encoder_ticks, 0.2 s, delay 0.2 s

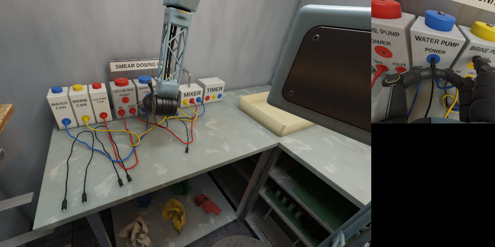R joints 6 82 11 100 19 -74 71, 829 -43 908, 87 -32 -38, -28 -95 14, 0, tips 0 -13 157, 30 100 174, 0 7 159, -30 99 174. Torso joints 804. Camera 119 391 1332, 59 -58 -56, -67 -74 7
2114,2987,2176,3189,2270,1209,2854,0,0,-13,157,30,100,174,0,7,159,-30,99,174,804

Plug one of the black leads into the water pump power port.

2108,2979,2169,3195,2271,1206,2864,22,0,-24,158,30,125,156,0,23,161,-30,124,157,802
